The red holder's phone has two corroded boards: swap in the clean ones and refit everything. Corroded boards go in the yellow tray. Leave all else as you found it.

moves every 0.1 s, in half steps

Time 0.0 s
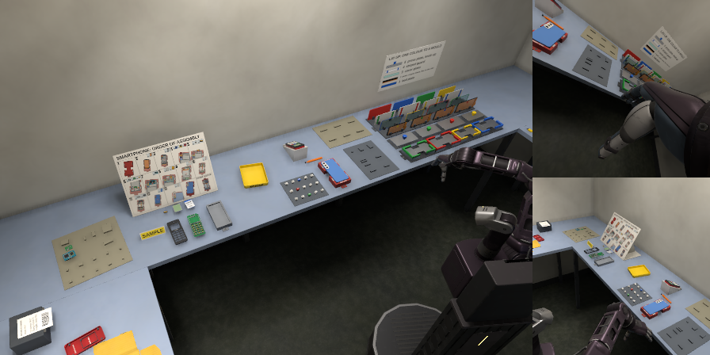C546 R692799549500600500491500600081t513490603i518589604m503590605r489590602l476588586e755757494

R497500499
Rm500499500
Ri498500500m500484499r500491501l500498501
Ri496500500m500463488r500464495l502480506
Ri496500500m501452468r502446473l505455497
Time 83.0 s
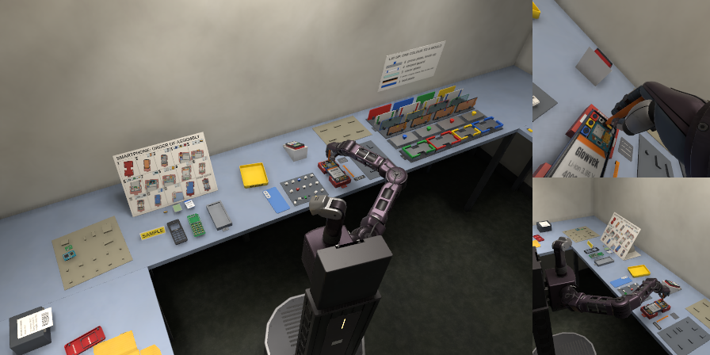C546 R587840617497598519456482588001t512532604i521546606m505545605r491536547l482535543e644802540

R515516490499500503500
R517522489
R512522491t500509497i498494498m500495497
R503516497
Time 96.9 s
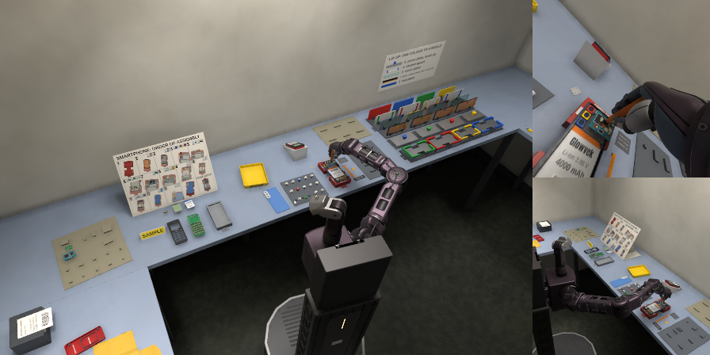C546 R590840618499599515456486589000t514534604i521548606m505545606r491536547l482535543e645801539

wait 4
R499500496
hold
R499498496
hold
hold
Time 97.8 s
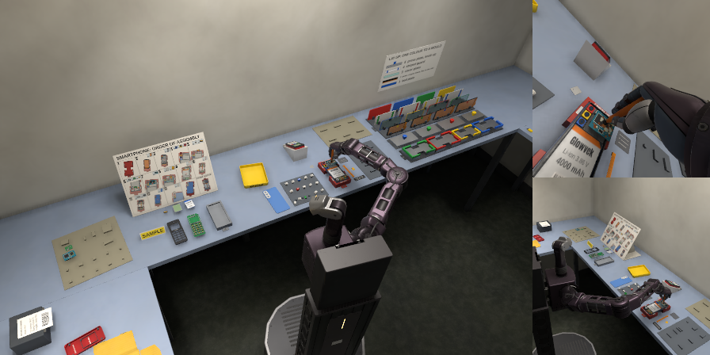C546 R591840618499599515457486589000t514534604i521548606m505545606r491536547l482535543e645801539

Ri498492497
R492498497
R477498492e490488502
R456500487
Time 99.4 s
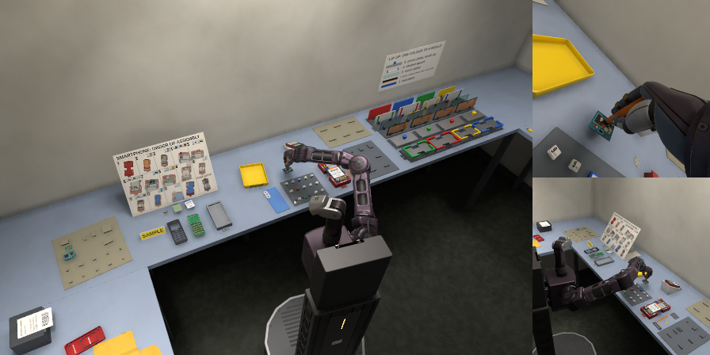C546 R530841603499599515457486589000t514534604i522548606m505545606r491536547l482535543e605791548

R393498473
R392500472
R393500473
R395500473e399514479
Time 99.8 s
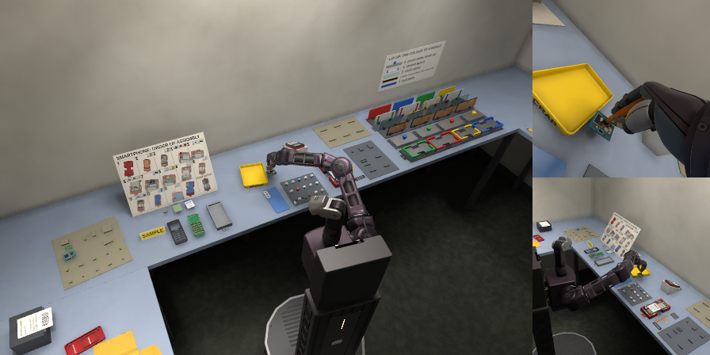C546 R509841598499599514457487589000t514534604i522548606m505545606r491536547l482535543e586793547

R395498473e399526478
R399500473e403542478
R411502477e412552479
R431504482e425546478
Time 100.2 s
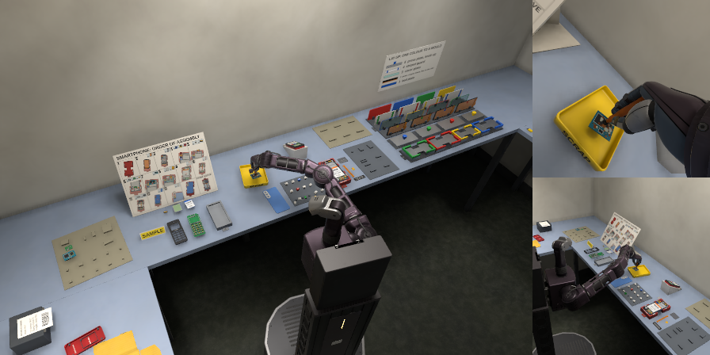C546 R490841593499599514456487589000t514534604i522548606m505545606r491536547l482535543e566801542

R454506486e448532482
R475506491e470520488
R490502495e488510496
hold
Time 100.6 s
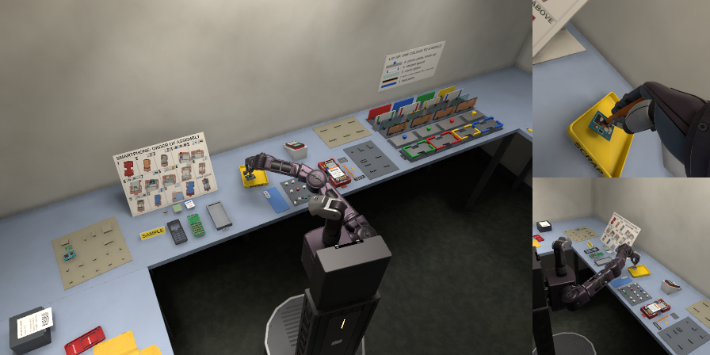C546 R485842592499599515457487589000t514534604i522548606m505545606r491536547l482535543e559805539

Rt501512495i498493498m499493497
hold
hold
hold
R502498499t500510496m500496498
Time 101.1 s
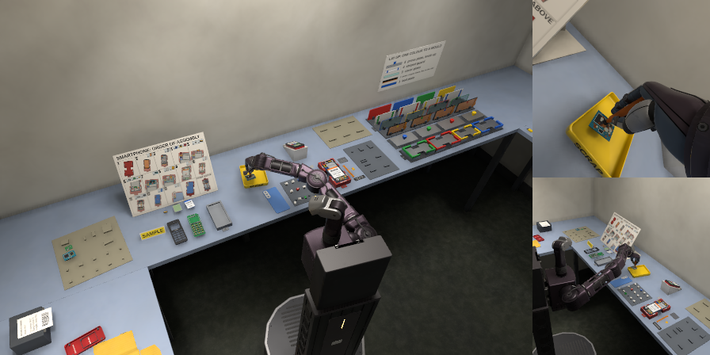C546 R485842592499599515457486589000t514535603i522548607m505545606r491536547l482535543e559805539

R502498499499500498500t500508497i498494498m500497498
hold
hold
hold
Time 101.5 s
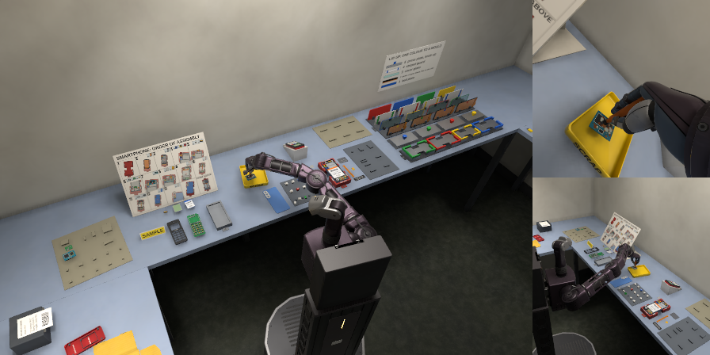C546 R485842592500599514456487589000t514535603i522548606m505545606r491536547l482535543e559806539

R499510498
R500522500
R502534499503500501500e510528515
R502538499e513534516
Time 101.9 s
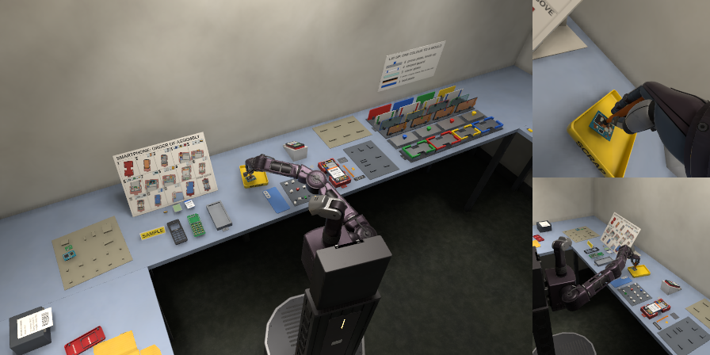C546 R485846592500599515456487589000t514535603i522548606m505545606r491536547l482535543e560808540

R502532499e509530512
R499520498e501516504
R499512496e501512502
R501510497503500501500
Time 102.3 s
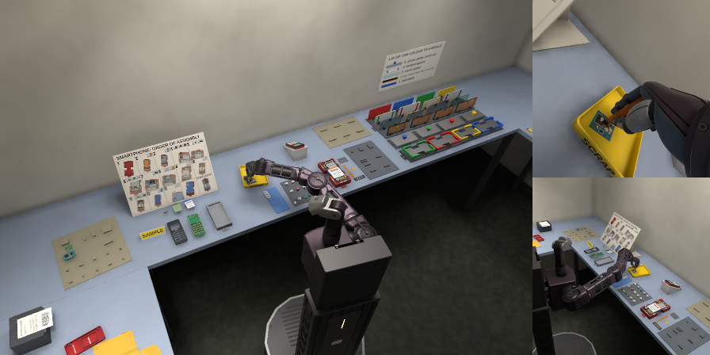C546 R485851592499599516457486589000t514535603i522548606m505545605r491536547l482535543e561812542

R504512494513500506500t500509496i497493498m500495498
R505512490526500511500t501511496e543516526
R507514486534500515500t501512495i497492497m500494497e546526529
R506514487534500517500i498491497e542534524
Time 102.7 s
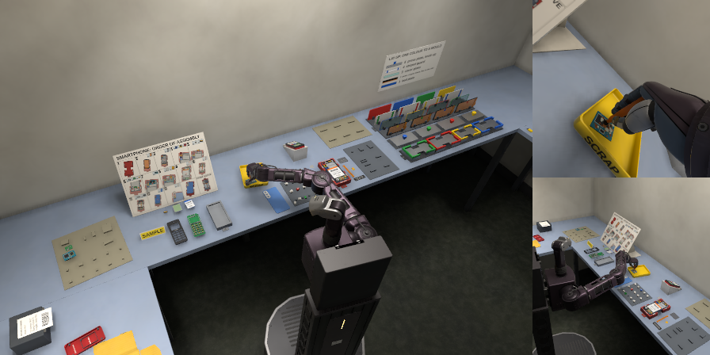C546 R486851591492595530458470586000t513535603i521548607m504545605r491536547l482535543e567814546

R503512492523500510500
hold
R499502498
R501494497
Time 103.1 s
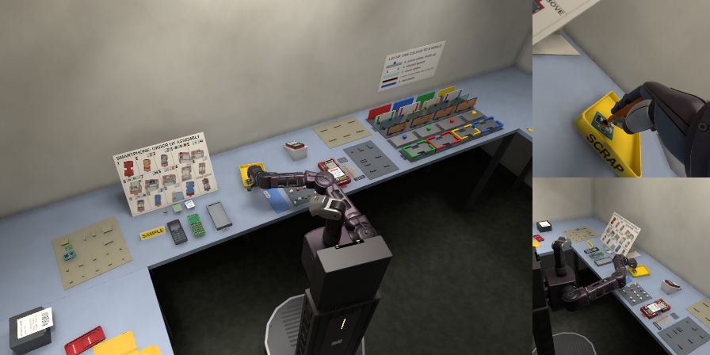C546 R486851590488591540460459582000t514535603i522548607m504545605r491536547l482535543e570817548

R501488497
R501482497t500510496i497493498m500495498
R501482497t500508497i497494498m500496498
R501486497
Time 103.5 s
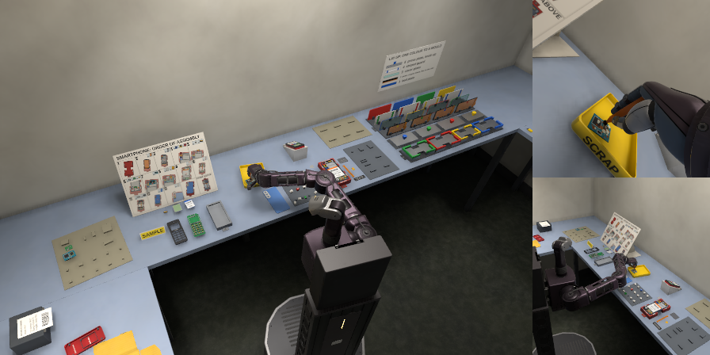C546 R487849590488591539460459582000t513535603i522548607m505545606r491536547l482535543e570815548

hold
R499496498
hold
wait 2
R510492498
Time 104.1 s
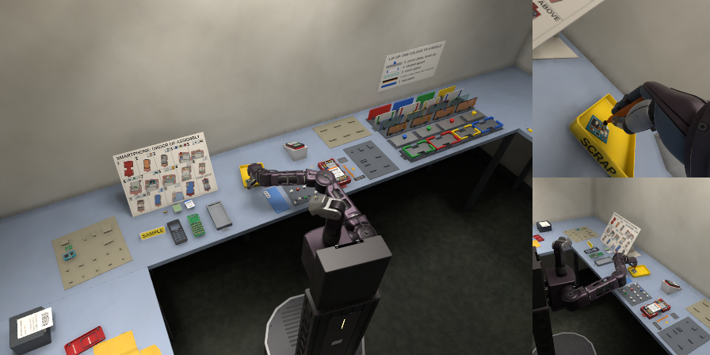C546 R487848590488591539460459582000t513534603i521548607m504545606r491536547l482535543e570815548

R523486498
R549482500497500499500
R573484499493500498500
R593486502493498498500e591476524
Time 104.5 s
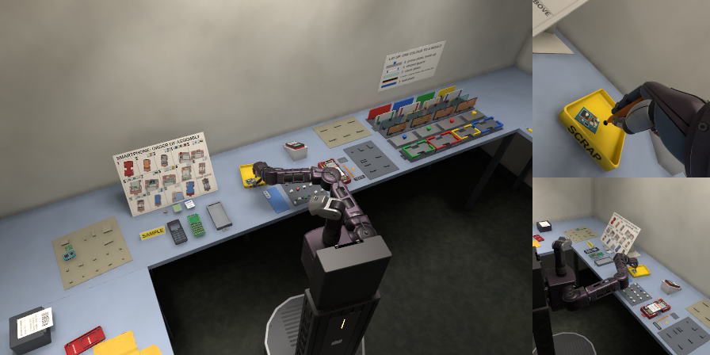C546 R495845590489592538459461583000t513534603i521548607m504545606r491536547l482535543e579813551

R604490502492498497500t500509496i498492497e599462517
R608490501492500497500t500511496m500495498e605462510
R608490501492500497500t500512495i498491497m500495497e603476505
R608490501492500497500e603486500
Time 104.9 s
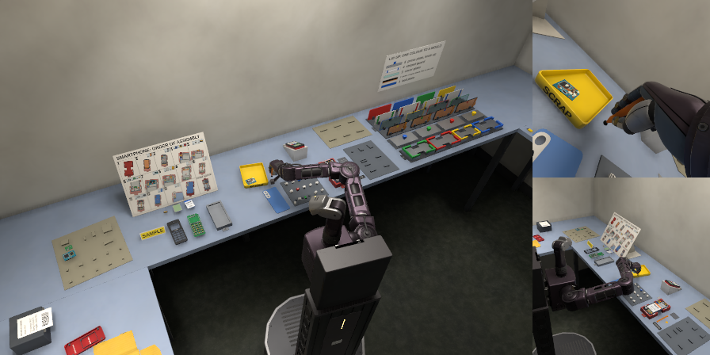C546 R516843591490594533458465584000t513535603i522548606m504545606r491536547l482535543e599807553

R608490501492500497500m500494497e603492494
R606490501492500497500t501512495e601496488
R606490501494500496500e600494480
R606490501494500496500
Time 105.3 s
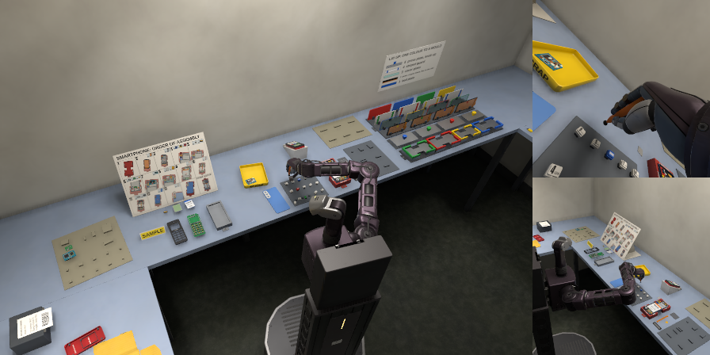C546 R538841592491595529458470585000t513535603i522547606m504545605r491536547l482535543e620805551

R606490501491500495500t500508497i497494498m501496498
R606490501492500497500
R606490501492500497500m500496498
R606490501494500496500
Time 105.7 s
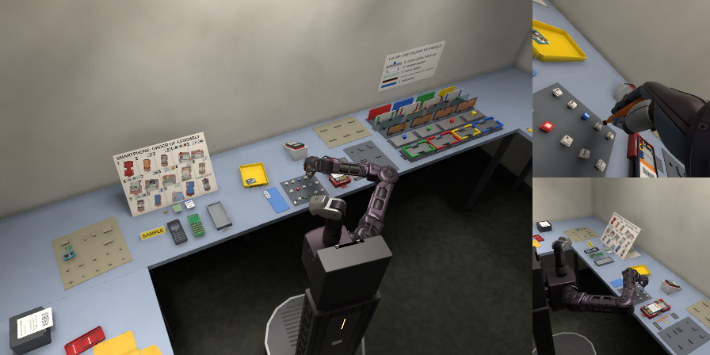C546 R559840592493597524457475587000t513534604i522548607m505545606r491536547l482535543e639807545

R606488501494500496500e579504449
R606488501494500496500
R606490501492500497500
R604492502492500497500
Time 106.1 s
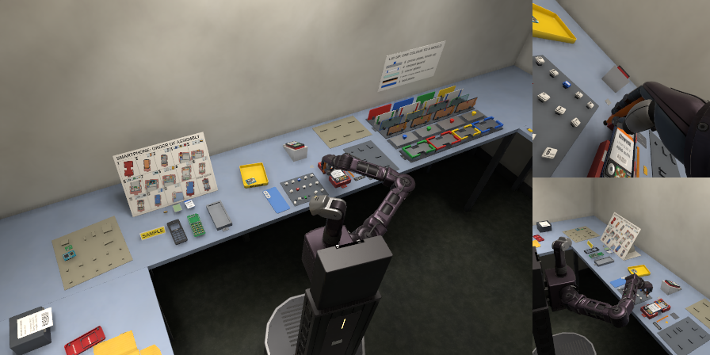C546 R580838593495598520456480588000t513534603i521548607m505545606r491536547l482535543e654809535

R602494503492500497500
R589504502494500496500
R571518500494500496500
R547534499
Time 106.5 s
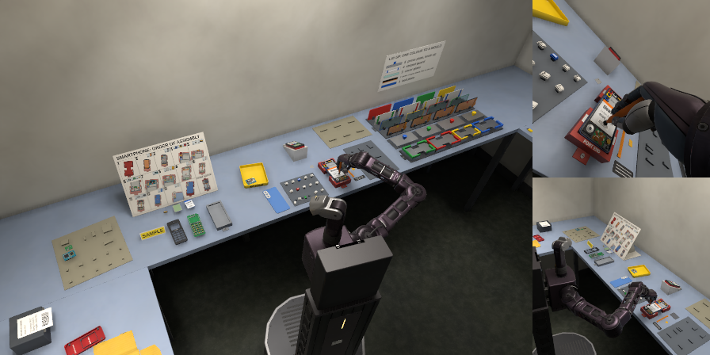C546 R599839593497599516456485588000t513534603i521548607m505545606r491536547l482535543e663813526

R525542499
R508534499
R500522500
R498512501
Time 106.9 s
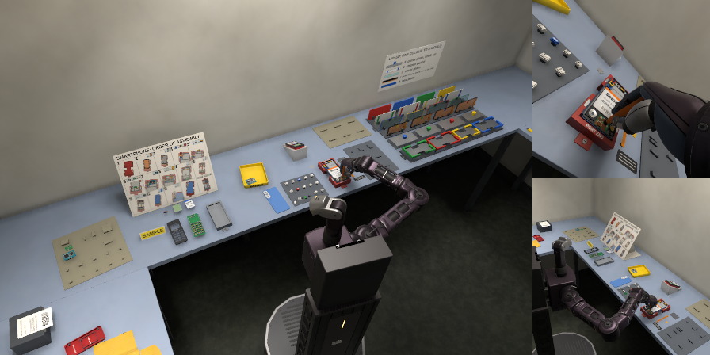C546 R602845593498599515455485588000t513534603i521548607m505545605r491536547l482535543e665816524

R499510498
Rt501511496i498492497
Rt501512495i498491497m500495498
R498506501
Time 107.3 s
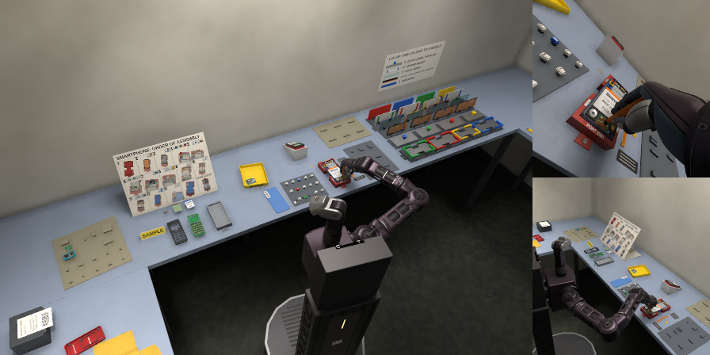C546 R602845593498599516456485588000t513535603i522548606m505545606r491536547l482535543e665816524

R498502501t501512495
R498498501m500494497
R498494501
R497490499
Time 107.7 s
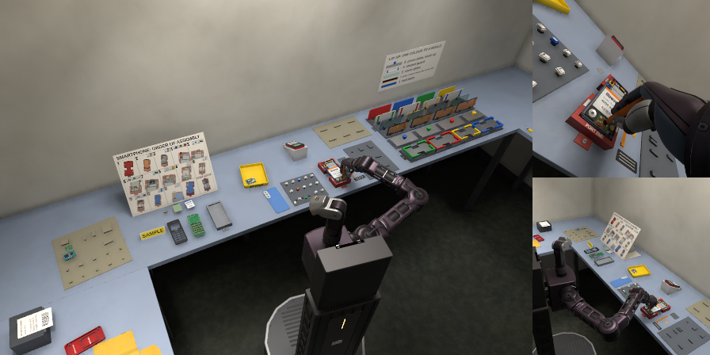C546 R602845593498599515455486588000t514535603i522548607m505545606r491536547l482535543e665816524

R497486499t500508497i497493498m500496498
R497484499
R497484499
R497484499
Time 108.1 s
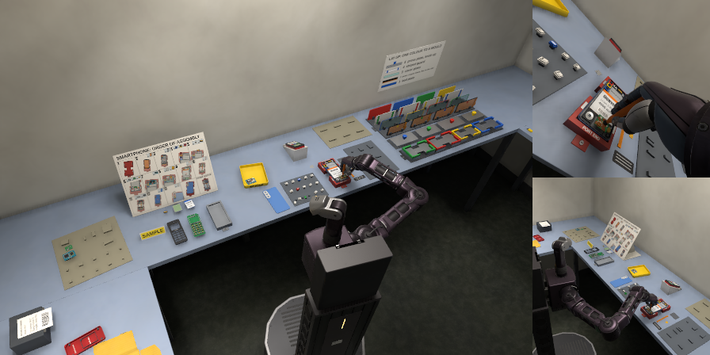C546 R602842593498599515455485588000t513534604i522548607m505545606r491536547l482535543e665815524

R497486499
hold
R499496498
hold
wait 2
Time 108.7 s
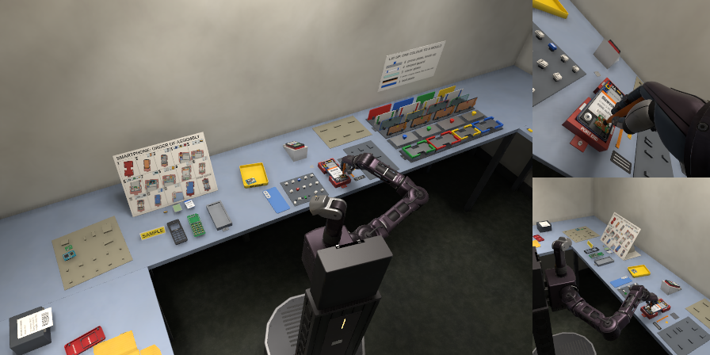C546 R602841593498599515455486588000t513534604i522548607m505545606r491536547l482535543e665815524

hold
hold
R496500500
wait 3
R486498497
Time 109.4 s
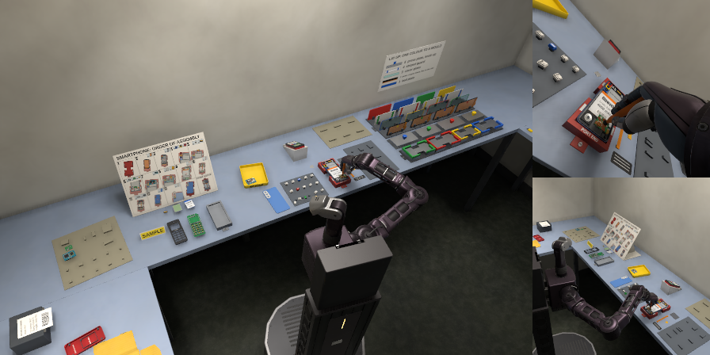C546 R602841593498599515455486588000t513534604i522548607m505545606r491536547l482535543e664815524

R470498499
R446498500
R431500499
R416500499
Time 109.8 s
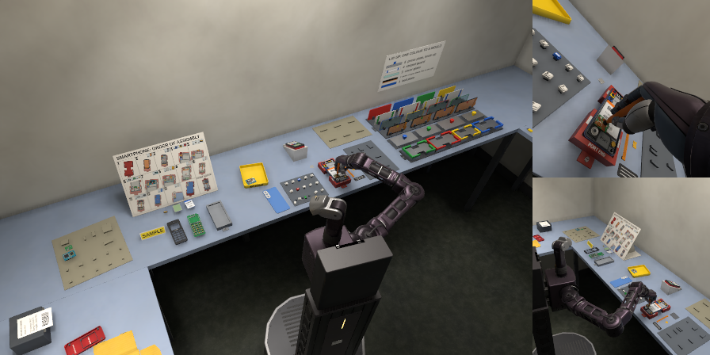C546 R593841593498599515455486588000t513534604i522548607m505545606r491536547l482535543e660813529

R403500500e444476550
R397498500e436472551
R397498500
R396500498
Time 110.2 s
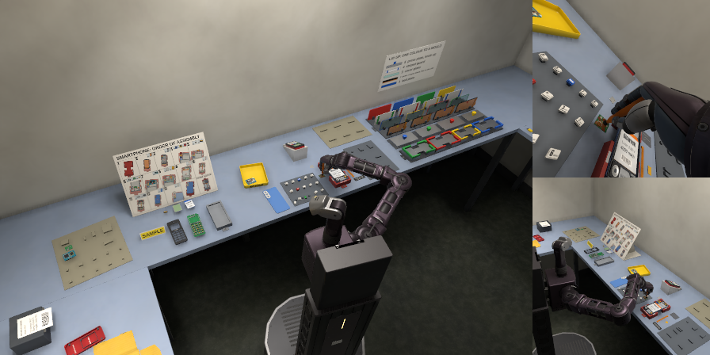C546 R574841593498599515455486588000t513534604i522548607m505545606r491536547l482535543e647808540

R399500499
R396498498503498501500
R399498499e419486534
R398498497e413486530
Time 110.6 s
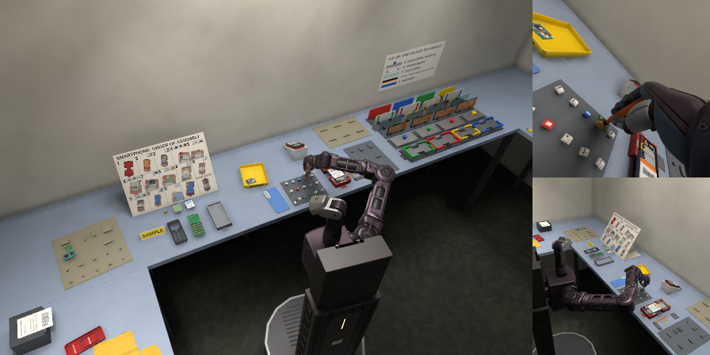C546 R554841593498599515455485588000t513534604i522548607m505545606r491536547l482535543e631806548

R396498498e409486525
R396500498500498500500e405490520
R397500500
R399500499t500510496i497492497
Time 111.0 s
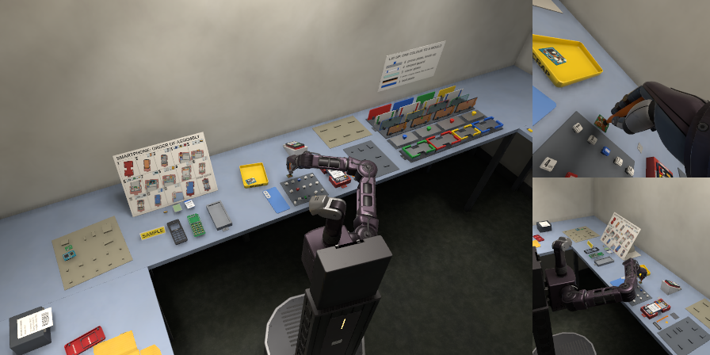C546 R533841593498599515454486588000t513534604i522548607m505545606r491536547l482535543e612803552

R399498499t500509496m500497498
R400498497t500511496m500496498
R400498497t501512495i498491497m500495498
R409500497t501513495e409502487
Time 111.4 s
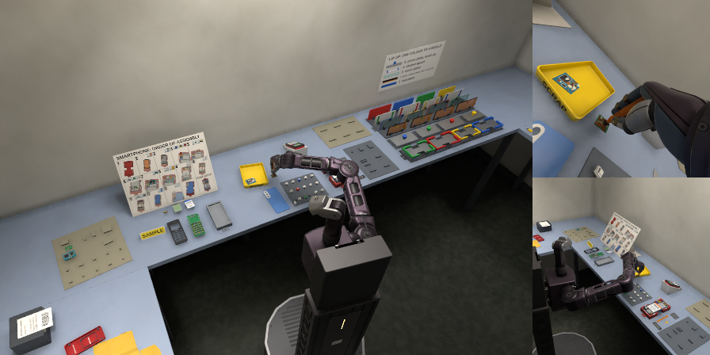C546 R513841593498599515454486588000t513534603i521548607m505545606r491536547l482535543e592804552

R422502499e421502484
R445502498
R465504499t501510496i497492497m500496498
R485504500t500508497i497493498
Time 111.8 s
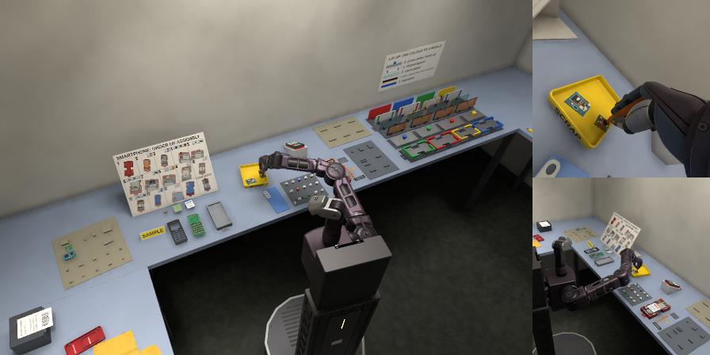C546 R501842593498599515454486588000t513535603i522548607m505545606r491536547l482535543e579805549

R495502498
hold
Rm501497498
hold
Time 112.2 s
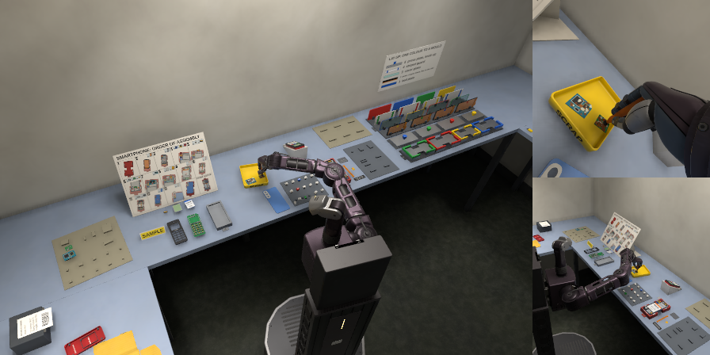C546 R500842593498599515454485588000t513534604i521548607m505545606r491536547l482535543e579805549

hold
hold
R501498497
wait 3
R501510497500498500500
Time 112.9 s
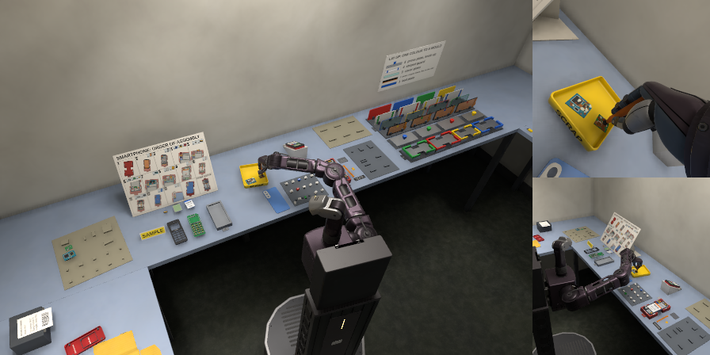C546 R501842593498599515454485588000t513534604i521548607m505546606r491536547l482535543e579805549

R500522496
R500536496
R499540496
R499534496
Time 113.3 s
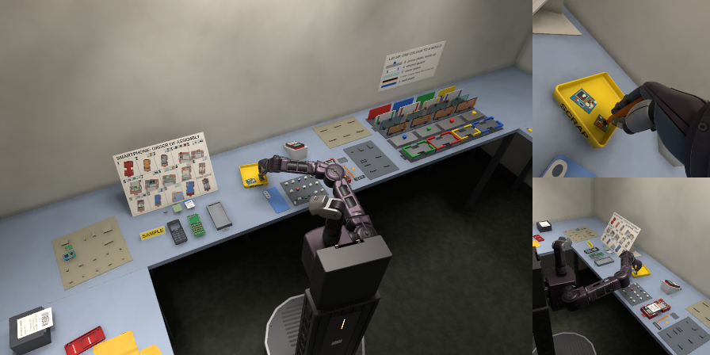C546 R501848593498599515453485587000t513534604i521548607m505546606r491536547l482535543e580809550

R499522496
R499512496
R501514497502500499500
R502514495513500506500t501511496i498491497m499495498
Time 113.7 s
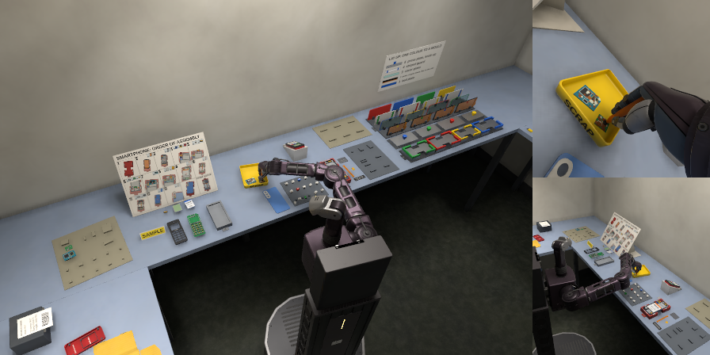C546 R501851593497599516453484587000t513534604i521548607m505546606r491536547l482535543e580810551

R505514490526500511500t501512495e529502508
R507516486533500517500m500494498e534506510
R506516487533500517500t501513495i497492497m500496498e527512509
R503514492521498511500m500495498
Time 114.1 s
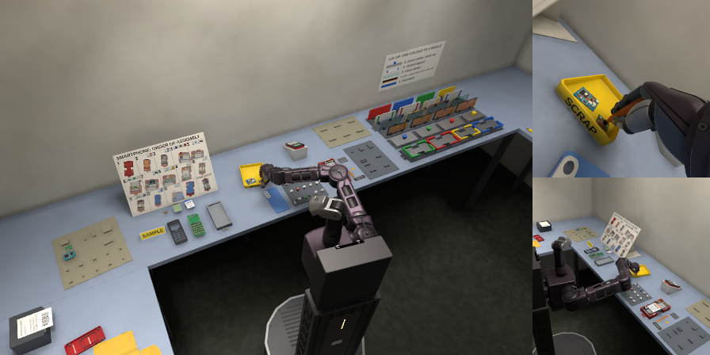C546 R502851591487593535456463582000t514535603i522547607m505545606r491536547l482535543e585811552

Rt501512495
R500502500
R501490497
R501472497
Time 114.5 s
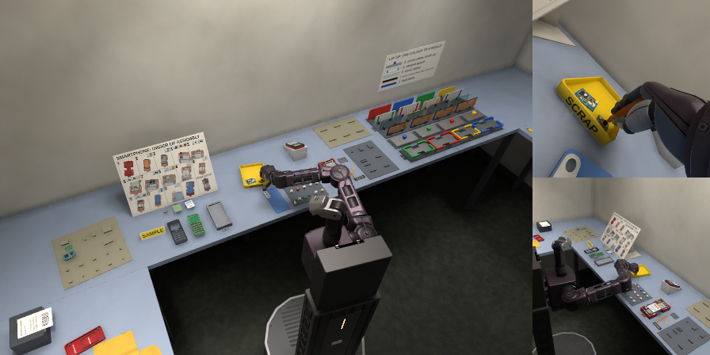C546 R502851590485591538456459580000t514535603i522548607m505545606r491536547l482535543e587811553

R499454496t501510496m500495498
R499438496t500508497i497492497m500496498
R499432496e503460490
R499440498e498462490
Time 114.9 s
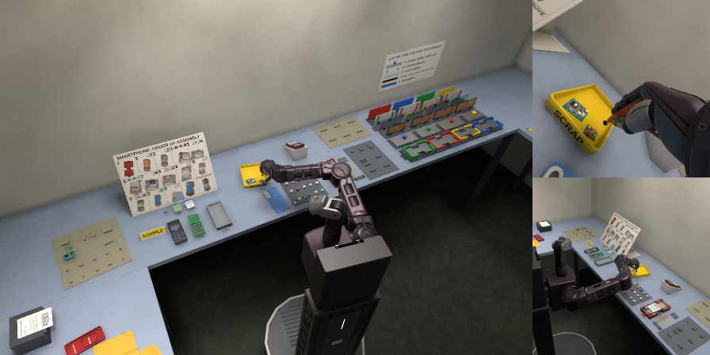C546 R502840590485591538456459580000t513535603i522548606m505545606r491536547l482535543e587805552

R499458498i498493498
R499478498
R499490498
hold
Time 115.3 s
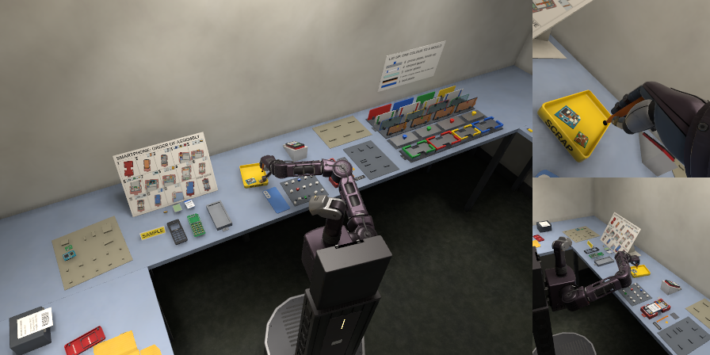C546 R502835590486591538456459580000t513535603i522548607m505545606r491536547l482535543e587802550

hold
hold
B502503505
B505509515
B508517527
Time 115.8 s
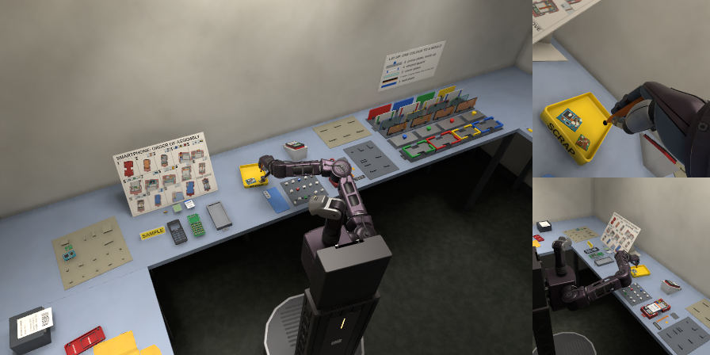C546 R499834589485591538455459579000t513534603i522548607m505545606r491536547l482535543e584802551

B512524537
B515529546
B517535556
B519540564
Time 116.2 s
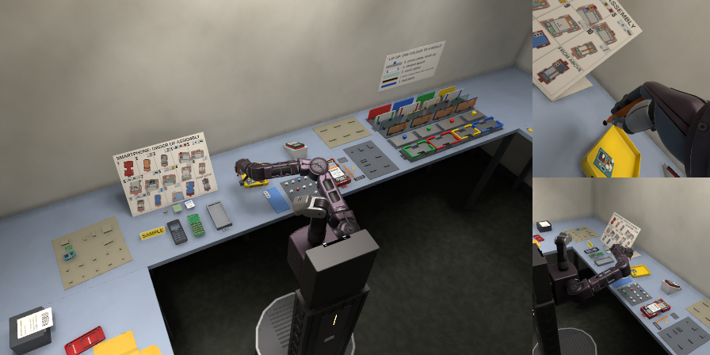C546 R467835581480591536445459573000t513534603i522548607m505545606r491536547l482535543e557802554

B521545570
B522548574
B522550578
B523552581
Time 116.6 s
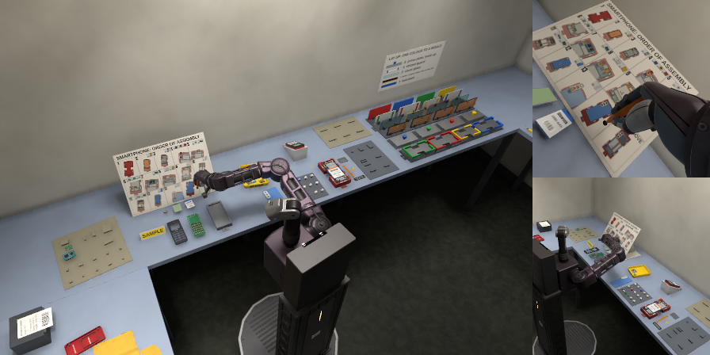C546 R419835558473591530430459559000t513534603i522548607m505545606r491536547l482535543e513802552

B523551580
B523551579
B523549577
B522547574
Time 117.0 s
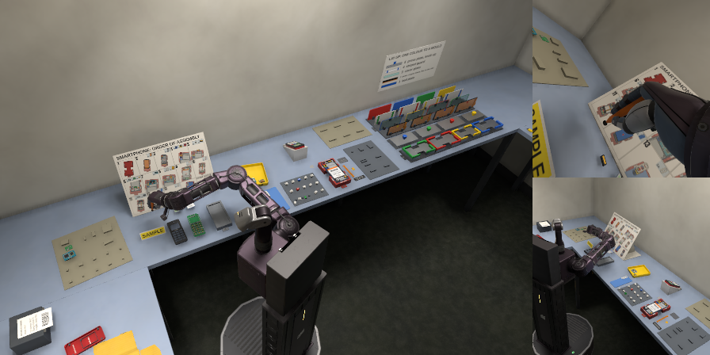C546 R375835523466591523418459541000t513534603i522548607m505545606r491536547l482535543e467802538

B520544569
B518539561
B516534553
B514528545
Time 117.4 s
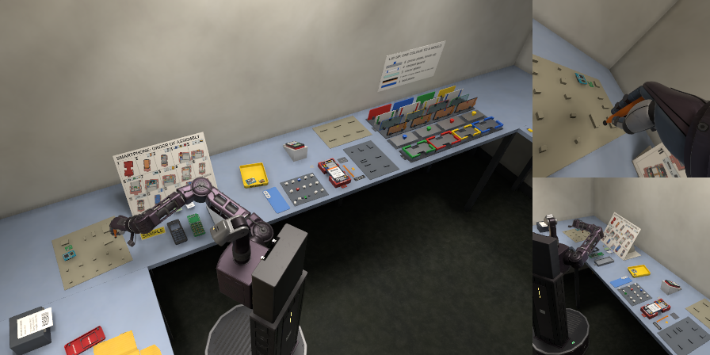C546 R346835487463591517412459525000t513534603i522548607m505545606r491536547l482535543e434802520

B511521534
B508515524
B504508513
hold
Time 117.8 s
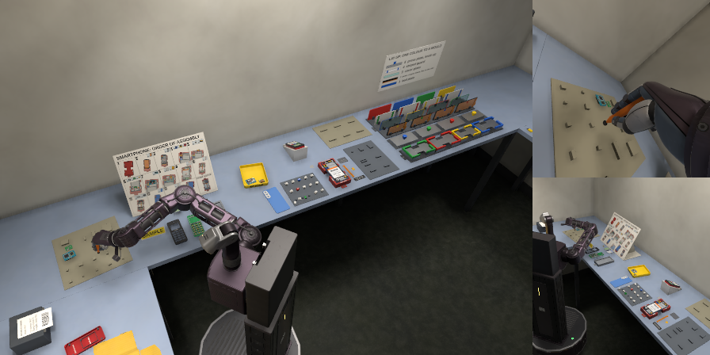C546 R336835471461591514410459518000t513534603i522548607m505545606r491536547l482535543e421802511

hold
hold
hold
hold
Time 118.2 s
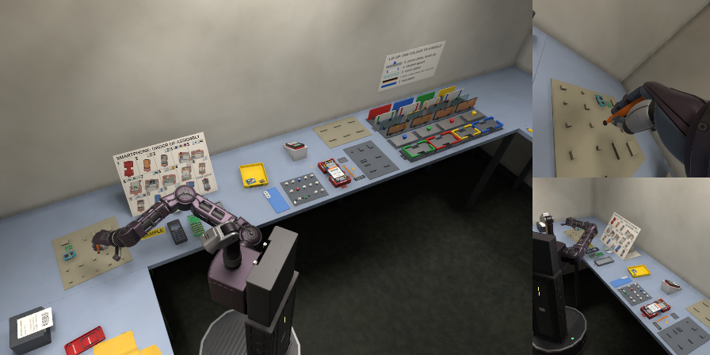C546 R336835472461591514411459518000t513534603i522548607m505545606r491536547l482535543e421802511

hold
hold
B504501504
B516503517
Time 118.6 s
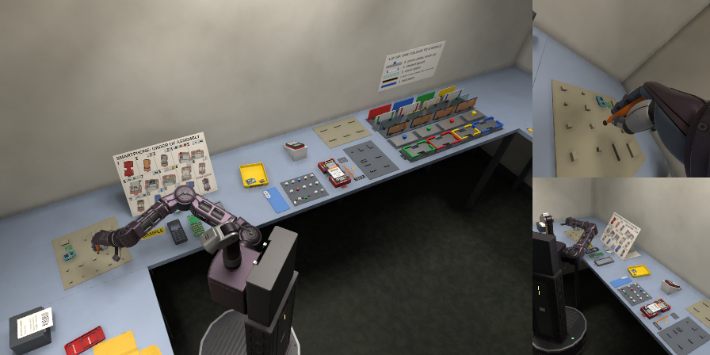C546 R335834471461591513411459518000t513534603i522548607m505545606r491536547l482535543e421802511

B532507533
B545510545
B549511549
B545510545
